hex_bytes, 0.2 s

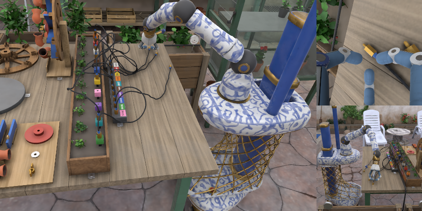R 11 772 1518, 2 81 59, -2 59 -81, 26, tips 0 -21 133, 18 11 133, -18 11 133. Base. Camera 805, 6 63 77, 100 -9 0

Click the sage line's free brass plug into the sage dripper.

8267CC8776CB7E97F0D07800800800800800800800800800800800800
